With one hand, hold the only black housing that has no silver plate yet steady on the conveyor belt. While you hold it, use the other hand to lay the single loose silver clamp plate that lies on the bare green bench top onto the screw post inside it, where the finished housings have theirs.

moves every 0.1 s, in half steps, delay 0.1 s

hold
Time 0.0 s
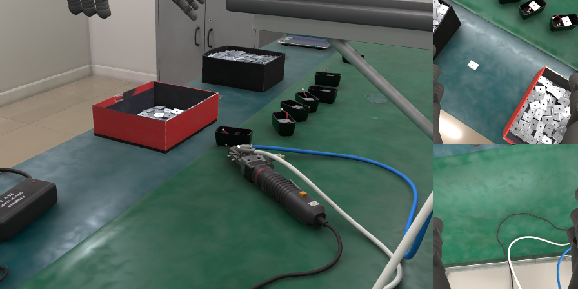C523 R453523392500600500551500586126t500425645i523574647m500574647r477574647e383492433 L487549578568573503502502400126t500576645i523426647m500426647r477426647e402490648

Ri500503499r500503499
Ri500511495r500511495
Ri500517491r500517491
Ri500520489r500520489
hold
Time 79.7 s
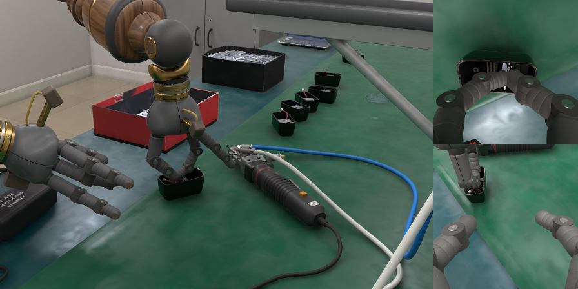C523 R460586422580544542546500411059t500461645i523603629m500538647r477603629e342563444 L485602452505600504411506455000t500508643i523405635m500497642r477404635e427525512

L498504500t500499500i500507505m500499501r500507505
L500506500t500503501i500492493m500495503r500492494
Lt500501501i500492493m500498502r500494495
Li500496497m500500501r500498498
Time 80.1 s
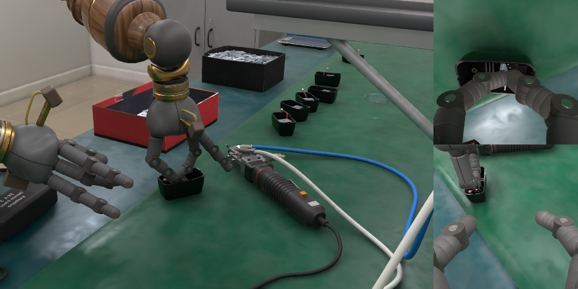C523 R460586422580544542546500411059t500461645i523603629m500538647r477603629e342563444 L485602452505600504411506455000t500509643i523404634m500495644r477403634e427524512

L500504502t500498500i500505504m500504499r500504503
Li500506505r500506505
Li500507505m500502499r500507505
Lt500499500i500503502m500501500r500505503
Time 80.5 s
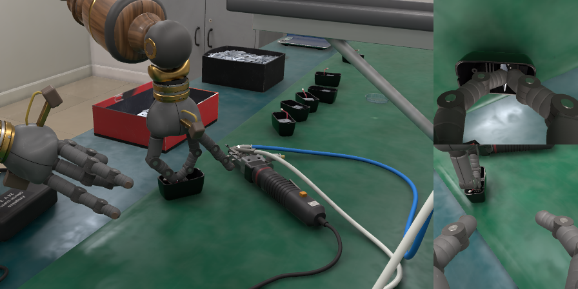C523 R460586422580544542546500411059t500461645i523603629m500538647r477603629e342563444 L485602452505600504411506455000t500509644i523408637m500496644r477407637e427525512

Lt500501500i500501500m500499500r500500499
Lt500501501m500499501r500499499
L500504502t500502501i500498498m500498501r500497498
Lt500501501i500496498m500499501r500497498
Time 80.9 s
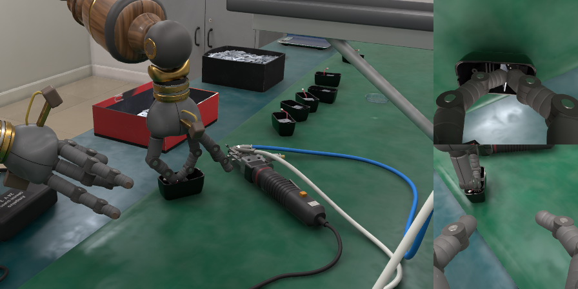C523 R460586422580544542546500411059t500461645i523603629m500538647r477603629e342563444 L485603452505600504411506455000t500510644i523409638m500494645r477408637e427525512

L502504502i500496498r500497498
Li500497498r500497498
Li500497497m500499500r500497498
Li500496496r500497498
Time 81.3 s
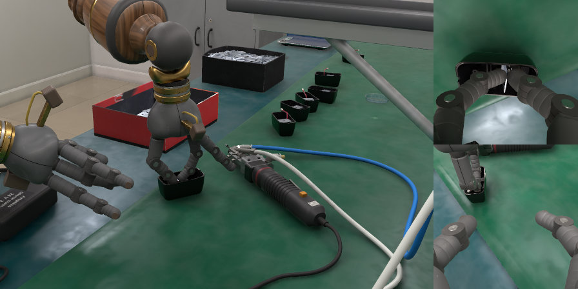C523 R460586422580544542546500411059t500461645i523603629m500538647r477603629e342563444 L485603452505600504411506455000t500511645i523406636m500493645r477405635e427524512

Li500494495r500497498
Lt500501500m500498501r500497498
L500498502i500494495r500498498
L500496502t500499500m500499501r500498498
